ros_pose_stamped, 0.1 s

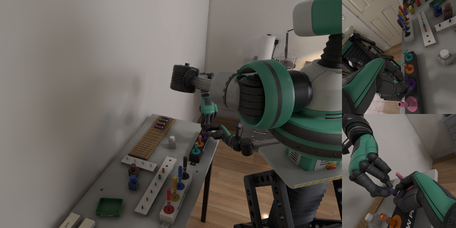R 420 196 74, 45 87 -21, 89 -46 1, 7, tips 14 35 124, 24 57 125, 5 57 125, -10 43 56, -22 42 51. L 426 199 111, -1 0 -100, 98 -20 -1, 0, tips 15 -41 123, 24 -51 125, 6 -60 125, -10 -43 55, -22 -42 50. Base. Camera -552 608 840, 82 -20 -54, -24 -97 0
right_pose: {position: {x: 0.4198, y: 0.1959, z: 0.0739}, orientation: {x: -0.663, y: -0.408, z: -0.537, w: 0.325}}
right_gripper: {position: 0.0069}
right_thumb: {thumb_x: 0.0144, thumb_y: 0.0352, thumb_z: 0.1238}
right_index: {index_x: 0.0240, index_y: 0.0567, index_z: 0.1255}
right_middle: {middle_x: 0.0051, middle_y: 0.0575, middle_z: 0.1250}
right_ring: {ring_x: -0.0104, ring_y: 0.0433, ring_z: 0.0556}
right_little: {little_x: -0.0221, little_y: 0.0418, little_z: 0.0512}
left_pose: {position: {x: 0.4256, y: 0.1992, z: 0.1112}, orientation: {x: -0.776, y: -0.631, z: 0.004, w: 0.002}}
left_gripper: {position: 0.0000}
left_thumb: {thumb_x: 0.0153, thumb_y: -0.0408, thumb_z: 0.1232}
left_index: {index_x: 0.0239, index_y: -0.0513, index_z: 0.1248}
left_middle: {middle_x: 0.0060, middle_y: -0.0597, middle_z: 0.1253}
left_ring: {ring_x: -0.0102, ring_y: -0.0427, ring_z: 0.0555}
left_little: {little_x: -0.0220, little_y: -0.0421, little_z: 0.0505}
base: {forward: 0.0000, left: 0.0000, turn_left: 0.000}

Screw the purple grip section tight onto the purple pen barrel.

right_pose: {position: {x: 0.4197, y: 0.1960, z: 0.0737}, orientation: {x: -0.662, y: -0.408, z: -0.538, w: 0.325}}
right_gripper: {position: 0.0000}
right_thumb: {thumb_x: 0.0161, thumb_y: 0.0610, thumb_z: 0.1130}
right_index: {index_x: 0.0205, index_y: 0.0405, index_z: 0.1186}
right_middle: {middle_x: 0.0050, middle_y: 0.0435, middle_z: 0.1180}
right_ring: {ring_x: -0.0106, ring_y: 0.0437, ring_z: 0.0554}
right_little: {little_x: -0.0216, little_y: 0.0413, little_z: 0.0515}
left_pose: {position: {x: 0.4249, y: 0.1953, z: 0.1119}, orientation: {x: -0.774, y: -0.633, z: 0.005, w: 0.002}}
left_thumb: {thumb_x: 0.0153, thumb_y: -0.0399, thumb_z: 0.1231}
left_index: {index_x: 0.0238, index_y: -0.0523, index_z: 0.1248}
left_middle: {middle_x: 0.0060, middle_y: -0.0607, middle_z: 0.1253}
left_ring: {ring_x: -0.0103, ring_y: -0.0430, ring_z: 0.0552}
left_little: {little_x: -0.0216, little_y: -0.0421, little_z: 0.0505}
base: {forward: 0.0001, left: 0.0000, turn_left: 0.000}
